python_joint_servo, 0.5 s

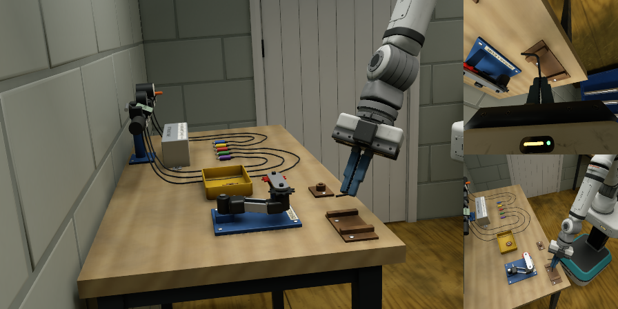R joints -13 32 118 -71 0 42, 619 131 66, 49 11 -86, -60 76 -24, 3. Torso joints 489. Camera 1099 828 352, -35 -91 -25, -93 37 -7
arm.servo_j([-0.231, 0.554, 2.058, -1.236, 0.004, 0.738])
arm.gripper.move(0.003)
torso.move(0.489)

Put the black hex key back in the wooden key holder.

arm.servo_j([-0.264, 0.570, 2.049, -1.317, 0.051, 0.636])
arm.gripper.move(0.000)
